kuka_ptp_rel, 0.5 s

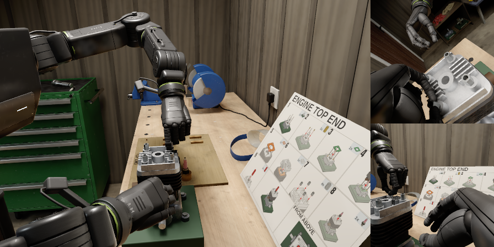R joints 36 55 -47 106 119 -35 -15, 481 -99 175, -18 76 -63, 79 49 36, 11, tips 13 27 105, 18 51 105, 3 51 105, -10 52 102, -23 53 92. L joints 106 44 -115 109 106 -38 -16, 482 77 188, 0 2 -100, -31 95 2, 1, tips 14 -28 90, 18 -46 92, 6 -37 54, -8 -35 48, -18 -33 44. Torso joints 810. Base. Camera 625 -479 462, -18 92 -35, 98 18 -4

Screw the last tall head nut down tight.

R: PTP_REL {A1 0.00, A2 0.01, A3 -0.06, A4 0.10, A5 -0.11, A6 0.10, A7 0.08}
L: PTP_REL {A1 -7.25, A2 -10.29, A3 8.54, A4 -18.78, A5 15.36, A6 -29.08, A7 -46.94}
L: GRIP(0.0)
L: SET_thumb({thumb_x 1.1, thumb_y -0.4, thumb_z 0.3})
L: SET_middle({middle_x 0.0, middle_y -1.0, middle_z -0.6})
L: SET_little({little_x -0.2, little_y -1.0, little_z -0.6})
